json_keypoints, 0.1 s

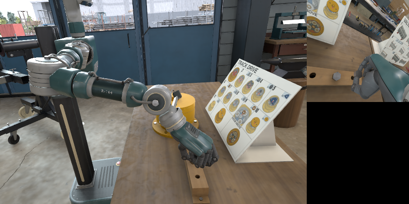R 459 -668 75, 0 1 -100, 84 -54 -1, 7, tips 19 32 107, 18 65 108, 6 44 68, -10 40 60, -21 39 54. Base. Camera 305 -1056 453, 10 91 -40, 99 -13 -6
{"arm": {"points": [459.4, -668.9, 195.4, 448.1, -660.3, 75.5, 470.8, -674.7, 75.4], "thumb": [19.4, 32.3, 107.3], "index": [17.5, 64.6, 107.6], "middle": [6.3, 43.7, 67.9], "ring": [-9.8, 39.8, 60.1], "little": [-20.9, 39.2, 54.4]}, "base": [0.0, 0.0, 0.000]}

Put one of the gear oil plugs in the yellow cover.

{"arm": {"points": [460.9, -639.2, 231.5, 451.6, -633.7, 111.5, 469.9, -641.5, 111.4], "thumb": [21.2, 57.5, 89.7], "index": [23.4, 39.7, 90.9], "middle": [6.3, 43.7, 65.3], "ring": [-9.9, 40.4, 57.8], "little": [-20.8, 39.7, 52.6]}}
